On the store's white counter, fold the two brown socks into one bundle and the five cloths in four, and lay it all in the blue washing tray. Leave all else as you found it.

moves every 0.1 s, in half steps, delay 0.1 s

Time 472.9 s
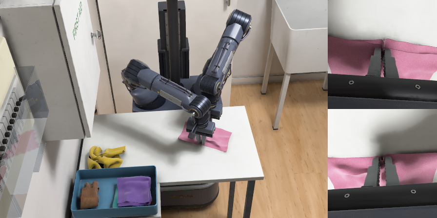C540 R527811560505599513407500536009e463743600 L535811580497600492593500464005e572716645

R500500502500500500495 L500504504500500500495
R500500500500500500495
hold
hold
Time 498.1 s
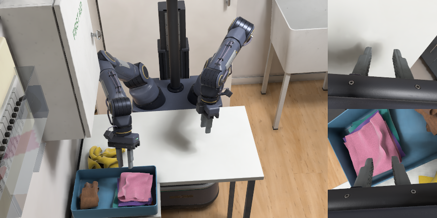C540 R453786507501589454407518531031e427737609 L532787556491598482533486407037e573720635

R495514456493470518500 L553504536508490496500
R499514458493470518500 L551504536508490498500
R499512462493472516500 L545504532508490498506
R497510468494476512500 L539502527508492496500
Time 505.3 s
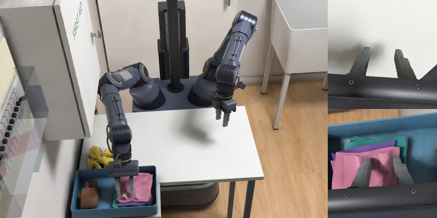C540 R452802487502586449400501499040e433754594 L549788567495599491544494410043e579718645

R506498502
R508498502
R508498502500500500508
R506498502
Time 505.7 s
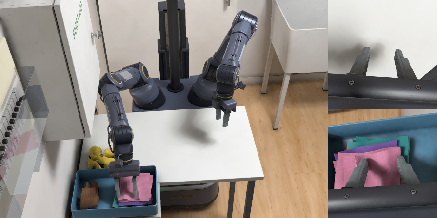C540 R453802487502586449400501499050e433754593 L549788567495599491544494410043e579718645

R506498504
R506498504
R506498502
hold
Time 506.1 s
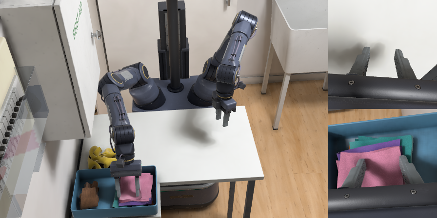C540 R455802487502586449400501499058e434754593 L549788567495599491544494410043e579718645

hold
hold
R502488506
R502476508498502500500
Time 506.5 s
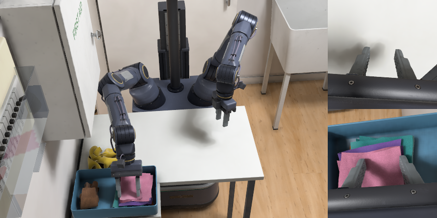C540 R455802487502586449400501499058e434754593 L549788567495599491544494410043e579718645

R500468510
R500470512500502498500e496494504
R501470520500506498500e494486510
R503472528500510498500e493476518
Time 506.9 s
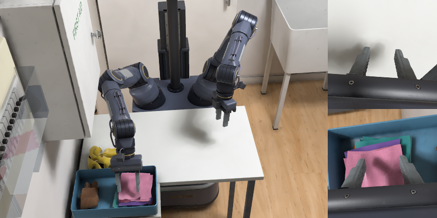C540 R455796489502586448400502501058e434752595 L549788567495599491544494410043e579718645

R509474540500514498500
R508476550500518498494
R508480558500522498500
R504486562500522498500
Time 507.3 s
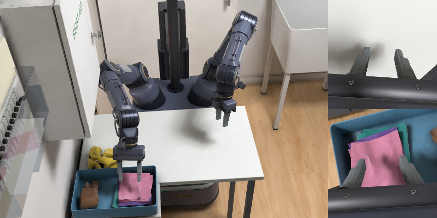C540 R457791498497585448401503512058e432744601 L549788567495599491544494410043e579718645

R502492574502524498500
R497498582504526496496
R499500588508528494500
R497502590512528494500
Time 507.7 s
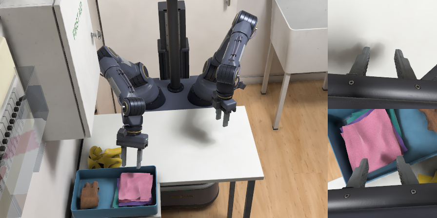C540 R457790514489586451405505531048e430733612 L549788567495599491544494410043e579718645

R495506590514526494500
R487510586516522495500
R481514579518522495500
R477518575518520495496
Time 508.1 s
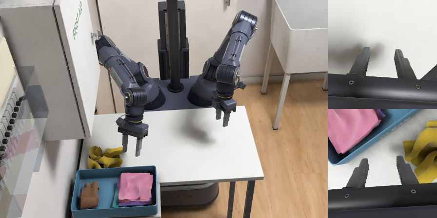C540 R455791532485591462412505548048e428726622 L549788567495599491544494410043e579718645

R478518567518518495500
R482514555516514497500
R491506534510508498500
R498502514504504500500
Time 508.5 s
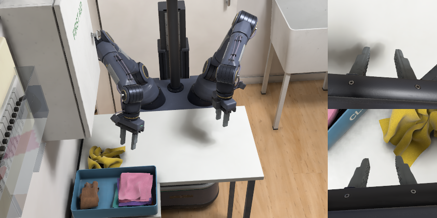C540 R451795545484595475419502558044e426724628 L549788567495599491544494410043e579718645

hold
R500498500
hold
hold
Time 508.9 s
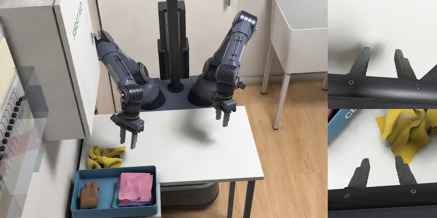C540 R451795545483596476420501559044e426724628 L549788567495599491544494410043e579718645

hold
hold
hold
R498500502
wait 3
R488504512502494498496
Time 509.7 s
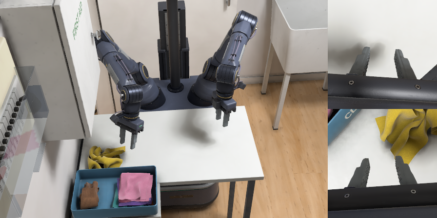C540 R451795545483596476420501559044e426724628 L549788567495599491544494410043e579718645

R475512521506488496492
R467518527510486496500
R467520527510486496500
R469520523508488496500
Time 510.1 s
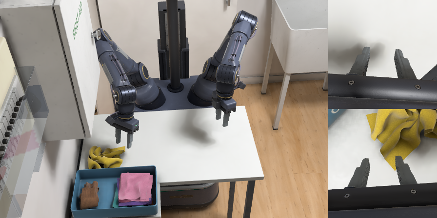C540 R445798549487597479415500553040e423723631 L549788567495599491544494410043e579718645

R471520519508488496497
R475518515508490496500
R482514511508492496500
R490508508
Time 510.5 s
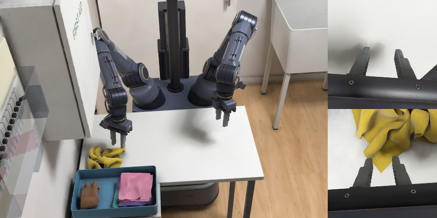C540 R440803553492598484411500545033e420724633 L549788567495599491544494410043e579718645

hold
hold
hold
R498506502502488500500
R494516502504476498500
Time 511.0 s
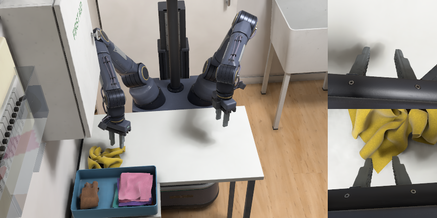C540 R439804553493599486410500545033e419724633 L549788567495599491544494410043e579718645

R494520502504472496500
R496520504502474496500
R498518502502480498500
R500516500500488500500
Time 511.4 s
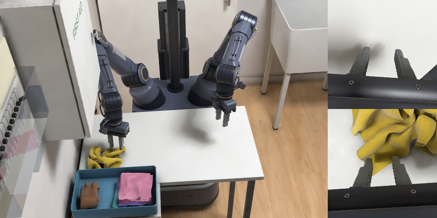C540 R438808553497599487404501527033e417725632 L549788567495599491544494410043e579718645

R500512498500492502500
R500510500500494502500
R500506500500496500497
hold
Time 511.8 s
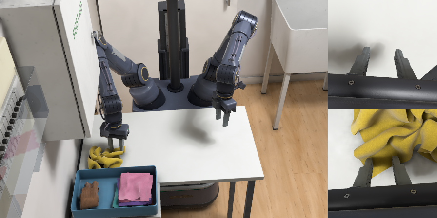C540 R437811553497599488402500520033e417727631 L549788567495599491544494410043e579718645

hold
hold
hold
hold
R500502502500502500496
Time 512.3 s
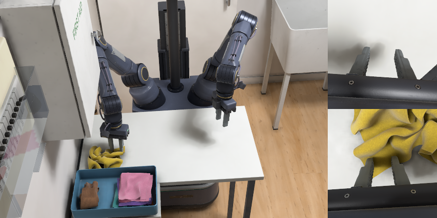C540 R437811553498599488402500519030e417727631 L549788567495599491544494410043e579718645

hold
hold
hold
R500502502500500500495
